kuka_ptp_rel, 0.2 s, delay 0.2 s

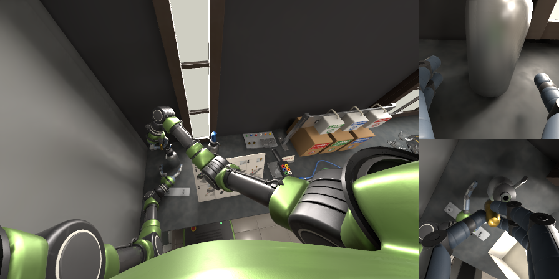R joints -35 36 73 42 -100 94, 546 194 294, 11 10 -99, 62 -79 -1, 5, tips 0 -11 143, 12 10 145, -12 13 146. L joints 16 -7 60 96 -65 -28, 520 186 58, 96 -16 -23, -16 -99 0, 120, tips 0 69 145, 12 -68 147, -12 -68 147. Torso joints 841. Base. Camera 104 -10 974, 54 -10 -84, -17 -99 0

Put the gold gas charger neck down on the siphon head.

R: PTP_REL {A1 0.18, A2 0.68, A3 -1.26, A4 -0.03, A5 -0.41, A6 -0.56}
R: GRIP(0.3)
L: GRIP(119.8)
